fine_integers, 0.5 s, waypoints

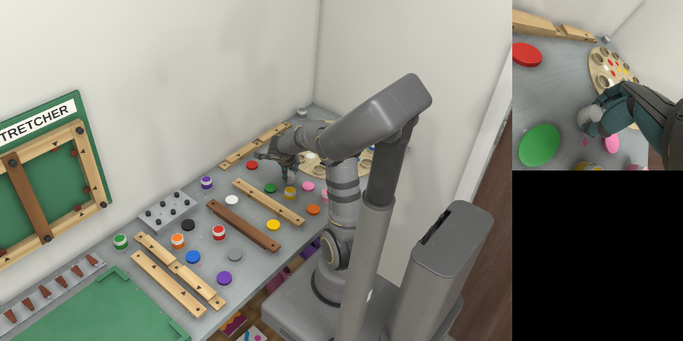R 417 -222 20, 0 0 -100, 25 -97 0, 32, tips 13 14 105, 18 59 105, 3 58 106. Base. Camera -278 677 1019, 52 -55 -65, -74 -68 -1
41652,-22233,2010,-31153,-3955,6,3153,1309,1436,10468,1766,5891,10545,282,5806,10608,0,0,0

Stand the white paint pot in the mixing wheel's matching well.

42820,-25528,7949,-31154,-3953,6,1454,1441,3419,9987,1681,4794,10222,404,5062,10330,0,-1,0
